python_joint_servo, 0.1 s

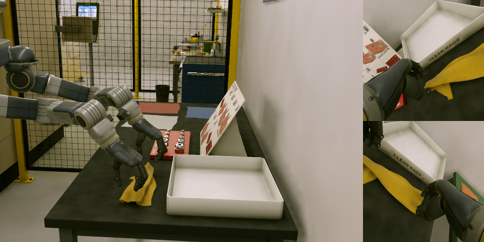R joints -50 75 82 94 -52 -74 -44, 566 -170 65, -5 0 -100, 100 1 -5, 37, tips 15 21 124, 21 73 125, 4 73 125, -13 73 121, -27 75 109. L joints 16 73 -73 78 40 -83 57, 599 38 69, -5 0 -100, -100 -1 5, 37, tips 15 -21 124, 21 -72 126, 4 -73 125, -13 -73 122, -28 -75 109. Torso joints 537. Base. Camera 771 -1197 554, -5 96 -27, 100 6 2
right.servo_j([-0.871, 1.310, 1.424, 1.636, -0.911, -1.283, -0.760])
right.gripper.move(0.037)
right.move_thumb(0.015, 0.021, 0.124)
right.move_index(0.021, 0.073, 0.125)
right.move_middle(0.004, 0.073, 0.125)
right.move_ring(-0.013, 0.073, 0.121)
right.move_little(-0.027, 0.075, 0.109)
left.servo_j([0.276, 1.271, -1.273, 1.355, 0.706, -1.450, 0.986])
left.gripper.move(0.037)
left.move_thumb(0.015, -0.021, 0.124)
left.move_index(0.021, -0.072, 0.126)
left.move_middle(0.004, -0.073, 0.125)
left.move_ring(-0.013, -0.073, 0.122)
left.move_little(-0.028, -0.075, 0.109)
torso.move(0.537)
base.move(0.000, 0.000, 0.000)

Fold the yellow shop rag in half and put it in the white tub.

right.servo_j([-0.879, 1.336, 1.404, 1.664, -0.928, -1.307, -0.767])
right.gripper.move(0.036)
left.servo_j([0.288, 1.296, -1.262, 1.414, 0.717, -1.500, 1.005])
left.gripper.move(0.036)
